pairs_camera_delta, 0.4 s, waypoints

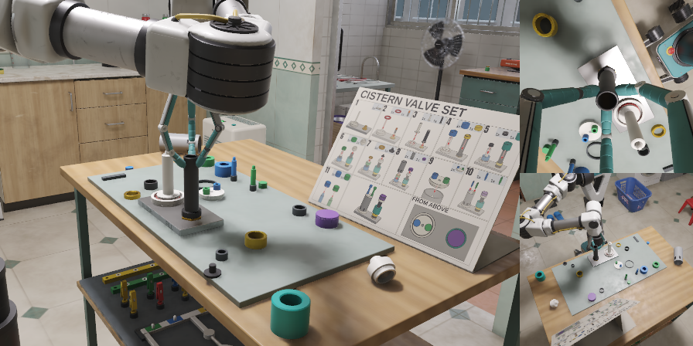R -134 -24 1001, -3 95 31, -91 -15 38, 22, tips 0 -16 198, 15 10 199, -16 10 199. Base. Camera 1240, 3 -95 -31

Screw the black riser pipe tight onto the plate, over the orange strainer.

position x=-1 y=-1 z=+2 rotation rx=-0.5 ry=+19.1 rz=+6.1 grip=-4 thumb thumb_x=+0 thumb_y=+22 thumb_z=-9 index index_x=-36 index_y=-14 index_z=-17 middle middle_x=+34 middle_y=-18 middle_z=-16 | base forward=+0 left=+0 turn_left=+0.0
